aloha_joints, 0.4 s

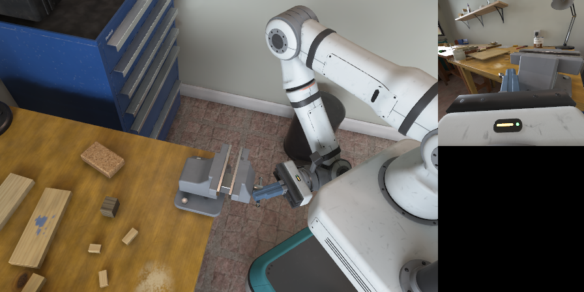R joints -10 86 140 -76 -105 -44, 264 247 93, 18 98 1, 98 -18 1, 0. Torso joints 594. Camera 10 557 823, 48 -34 -81, -52 -85 5
[-0.169, 1.496, 2.435, -1.328, -1.824, -0.775, 0.00, 0.594]

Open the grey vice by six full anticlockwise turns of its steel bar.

[-0.142, 1.698, 2.192, -1.353, -1.792, -0.736, 0.00, 0.594]
